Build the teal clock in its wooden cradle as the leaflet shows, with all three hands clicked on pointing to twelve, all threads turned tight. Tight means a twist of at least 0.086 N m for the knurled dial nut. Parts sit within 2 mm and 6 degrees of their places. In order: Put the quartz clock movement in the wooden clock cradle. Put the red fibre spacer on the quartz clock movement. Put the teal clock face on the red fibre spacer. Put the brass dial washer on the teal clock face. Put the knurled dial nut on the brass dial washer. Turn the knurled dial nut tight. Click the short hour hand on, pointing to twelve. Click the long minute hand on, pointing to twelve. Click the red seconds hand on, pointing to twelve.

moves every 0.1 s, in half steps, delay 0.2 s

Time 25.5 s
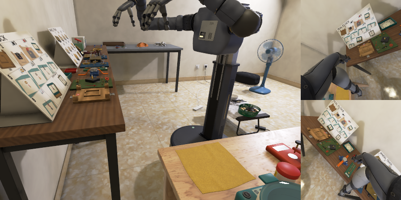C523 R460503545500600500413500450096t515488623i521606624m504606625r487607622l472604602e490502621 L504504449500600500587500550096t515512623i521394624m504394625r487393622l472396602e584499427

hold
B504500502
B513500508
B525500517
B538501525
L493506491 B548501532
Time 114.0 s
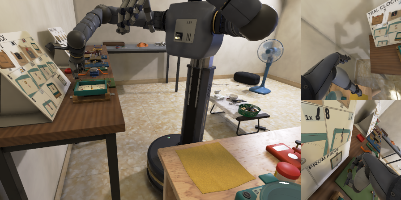C523 R407566463500600500448500585005t518532607i518559608m507545562r490542556l478541551e434490515 L489504385500600500569500572096t515512623i521394624m504394625r487393622l472396602e572499386

R544490456500464500500
R548494452500464500500
R550496452500464500500
R546498456500464500500
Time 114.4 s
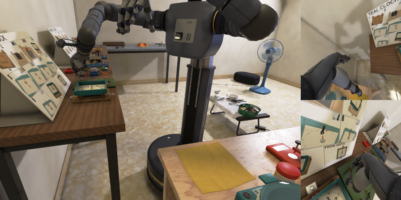C523 R414562456500600500427500568005t518532607i518559608m506545562r490542556l478541551e435487514 L489504385500600500569500572096t515512623i521394624m504394625r487393622l472396602e572499386

R546500458498464498500
R544500458498466498500
R546502458500466500500
R542504459500466500500
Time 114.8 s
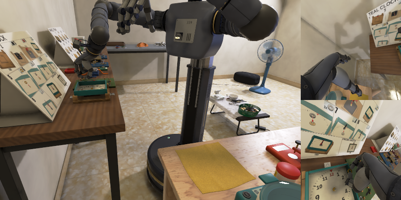C523 R425562446500600500411500546005t518532607i518559608m507545562r490542556l478541551e437485509 L489504385500600500569500572096t515512623i521394624m504394625r487393622l472396602e572499386

R533510471500470500500
R517516483500478500500
R508512495498488500500
R502504498
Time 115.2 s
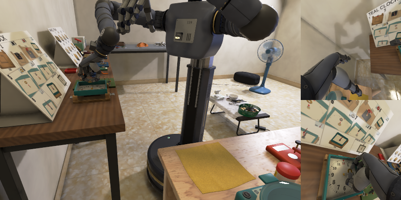C523 R434563438500600500402500521005t518532607i518559608m507545562r490542556l478541551e439486505 L489504385500600500569500572096t515512623i521394624m504394625r487393622l472396602e572499386

hold
hold
R498506500
R496514502
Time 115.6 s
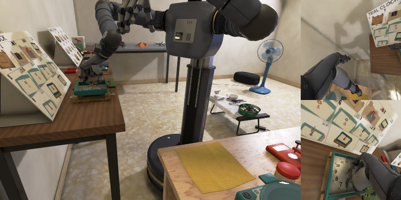C523 R435564437500600500402500518005t518532607i518559608m506545562r490542556l478541551e439486505 L489504385500600500569500572096t515512623i521394624m504394625r487393622l472396602e572499386

R498518502502500500500
R500516500
R500512500e502500496
R500510500
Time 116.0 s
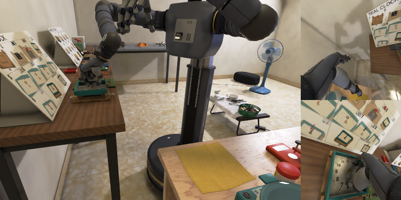C523 R434568437500600500402500518005t518532607i518559608m507545562r490542556l478541551e439488504 L489504385500600500569500572096t515512623i521394624m504394625r487393622l472396602e572499386

R500510500
R500512502t498504497
hold
R500510502t499503498m500499502r500500501
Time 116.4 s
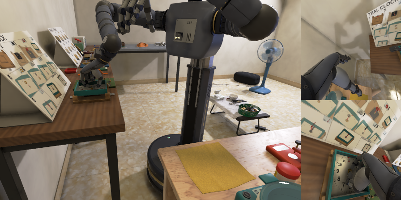C523 R434569437500600500402500518004t518533606i518559608m507545562r490542556l478541551e440488503 L489504385500600500569500572096t515512623i521394624m504394625r487393622l472396602e572499386

hold
hold
R500504504t499503499i501494498m500500501r500500501l500500501
R499500506
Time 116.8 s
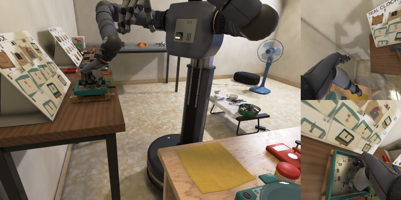C523 R434569437500600500402500518004t518533606i518559608m507544564r490542557l478541551e440488503 L489504385500600500569500572096t515512623i521394624m504394625r487393622l472396602e572499386

R498500500
R499498494
R498498498
R498500502
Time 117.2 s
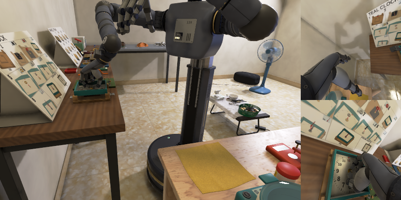C523 R434569437500600500402500518004t517533607i518558608m506544565r490542558l478541552e440488504 L489504385500600500569500572096t515512623i521394624m504394625r487393622l472396602e572499386

R502500502
R506502501
R504502500
R500504500
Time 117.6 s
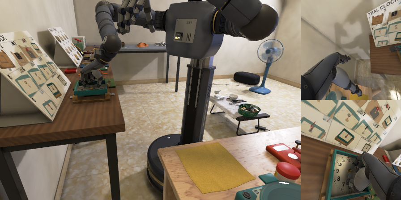C523 R434569437500600500402500518004t517533607i518558608m506544565r490542558l478541552e440488503 L489504385500600500569500572096t515512623i521394624m504394625r487393622l472396602e572499386

R498504500
R498504500
hold
hold
